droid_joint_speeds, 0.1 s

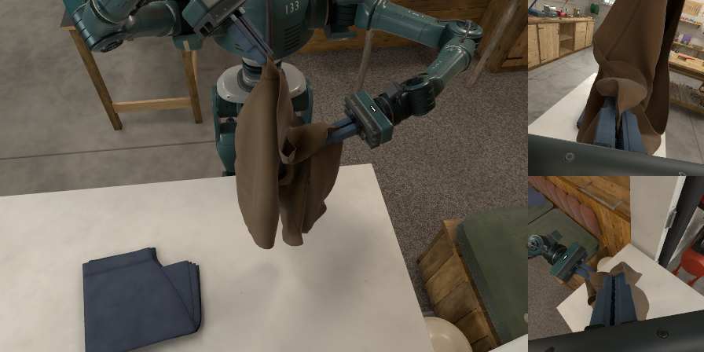R joints 118 28 -63 74 -78 84 2, 519 -60 696, 48 60 -64, 81 -59 6, 2. L joints 92 52 -83 98 -30 34 -58, 529 62 493, 25 -95 -18, -97 -26 0, 4. Torso joints 501. Base. Camera 1025 -118 1086, -57 7 -82, 12 99 0

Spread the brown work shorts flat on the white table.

[0.00, 0.00, 0.00, 0.00, 0.00, 0.00, 0.00, 1.00, 0.00, 0.00, 0.00, 0.00, 0.00, 0.00, 0.00, 0.94, 0.000, 0.000, 0.000, 0.00]
